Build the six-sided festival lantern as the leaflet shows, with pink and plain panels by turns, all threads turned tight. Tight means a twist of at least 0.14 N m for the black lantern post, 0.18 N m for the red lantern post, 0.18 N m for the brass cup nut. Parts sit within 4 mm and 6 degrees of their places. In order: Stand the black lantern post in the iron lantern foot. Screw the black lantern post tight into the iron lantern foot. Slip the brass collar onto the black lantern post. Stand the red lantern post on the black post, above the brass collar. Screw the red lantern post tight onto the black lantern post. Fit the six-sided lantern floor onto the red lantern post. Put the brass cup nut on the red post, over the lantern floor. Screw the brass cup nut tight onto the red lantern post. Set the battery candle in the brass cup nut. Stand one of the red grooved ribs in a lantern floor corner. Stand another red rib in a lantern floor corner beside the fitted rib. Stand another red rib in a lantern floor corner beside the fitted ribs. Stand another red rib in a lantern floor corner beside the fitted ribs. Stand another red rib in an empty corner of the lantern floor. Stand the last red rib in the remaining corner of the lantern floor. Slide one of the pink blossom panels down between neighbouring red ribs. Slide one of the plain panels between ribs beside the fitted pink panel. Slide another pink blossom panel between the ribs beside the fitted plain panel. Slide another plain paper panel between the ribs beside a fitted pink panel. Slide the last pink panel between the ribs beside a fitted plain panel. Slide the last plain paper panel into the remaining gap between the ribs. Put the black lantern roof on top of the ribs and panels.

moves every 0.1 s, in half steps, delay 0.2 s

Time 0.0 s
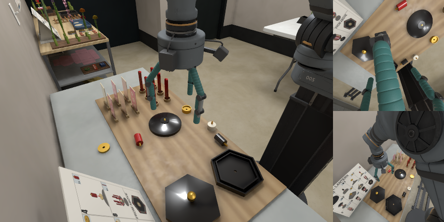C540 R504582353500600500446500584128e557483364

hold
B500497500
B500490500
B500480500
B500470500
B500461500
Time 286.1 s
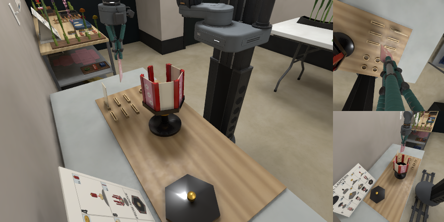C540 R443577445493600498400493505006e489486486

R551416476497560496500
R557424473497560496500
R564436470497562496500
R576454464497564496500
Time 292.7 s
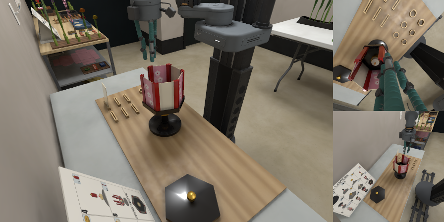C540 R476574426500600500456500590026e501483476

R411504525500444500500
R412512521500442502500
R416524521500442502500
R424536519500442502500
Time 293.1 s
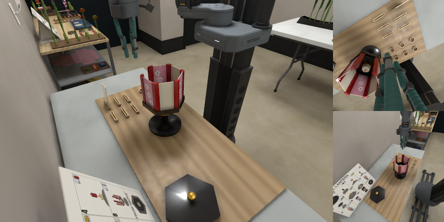C540 R454574432500600500420501560026e489488477

R428548519500442502500
R432558518500442502500
R436562518500442502500
R438566515498442502500
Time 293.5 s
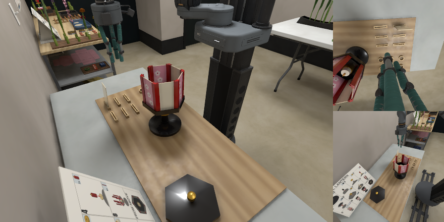C540 R440581436500600500403500525026e481494475

R438566515498444502500
R440566517500444502500
R442564515500446502500
R447556512498452502500
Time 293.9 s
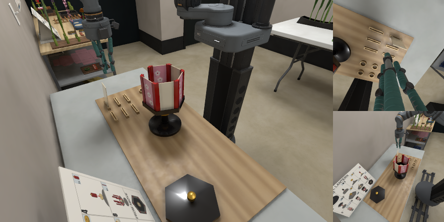C540 R425596440501600500402501478026e468507473

R457546510498462502500
R475534506500476502500
R488526502500488502500
R496514499
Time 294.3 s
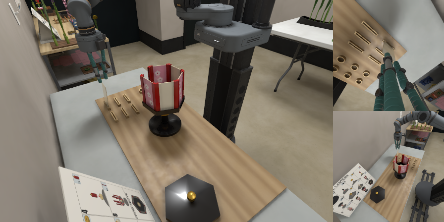C540 R415608443501600500414501448026e462517472

hold
hold
hold
R502506502497500507500e511496517
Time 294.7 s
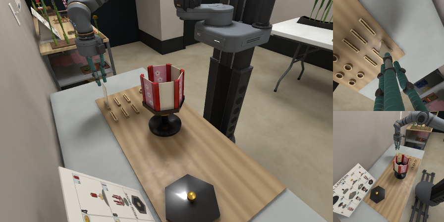C540 R414610443500600500416500445026e461518472

R507514503494500511500
R509528507492500511500
R505542505493500509500
R502544500
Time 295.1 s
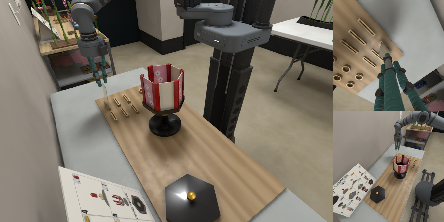C540 R415612443495600497416494446026e464517476

R497532496
R498516498498500500500
hold
hold
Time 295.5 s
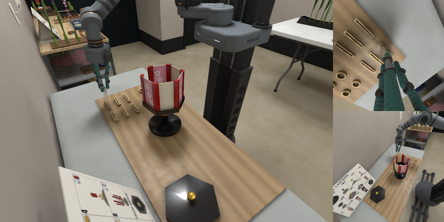C540 R415621443492600496417491446026e464520476

hold
R500500500500500500474
hold
hold
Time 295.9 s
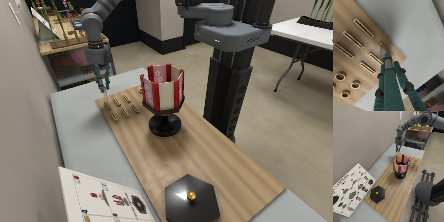C540 R415621444492600495417490446026e464520477

hold
hold
hold
hold
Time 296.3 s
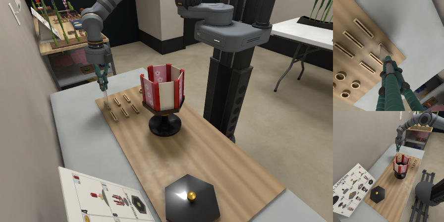C540 R415620444492600495416490446008e464520477

hold
hold
hold
R500488500
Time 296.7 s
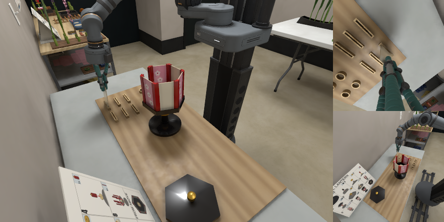C540 R415621444492600495416491446006e464520477

R502474500
R504450501
R509428503500502500500
R522406497500510498500
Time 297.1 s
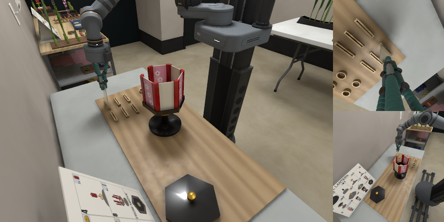C540 R415617444492600495416490446006e465516478

R534398487501516496500
R545396477501524496500
R552400472501528494500e539446492
R556402471501530494500e539454492
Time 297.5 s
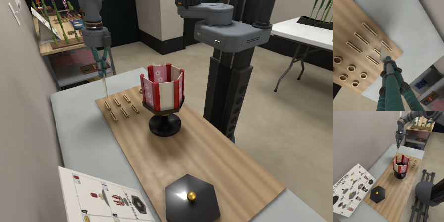C540 R420596442492600495412490453006e472502479

R556402469501532494500
R554400470499532494500
R556402469499530494500
R560408469499532494500
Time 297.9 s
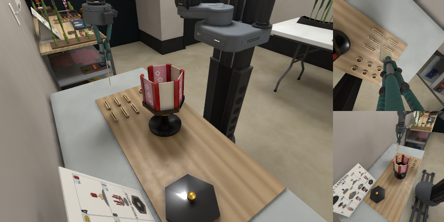C540 R431575436493600496404493474006e481492478

R565414464499534494500
R577430458499534494500
R588450453499534494500
R599472447497532494500
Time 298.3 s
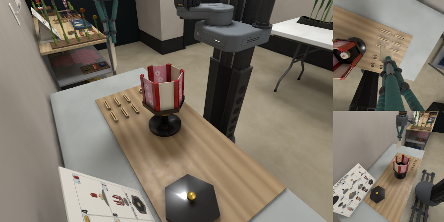C540 R444555429495600495400495498006e489484475

R599488447497530496500
R588496453497526496500e536496485
R571500461497522496500
R547506475497514496500
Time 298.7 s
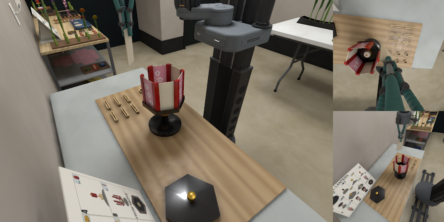C540 R462550419496600494402498519006e497481472

R525512488499506496500
R509510495500502498500
R504506497
R500504500
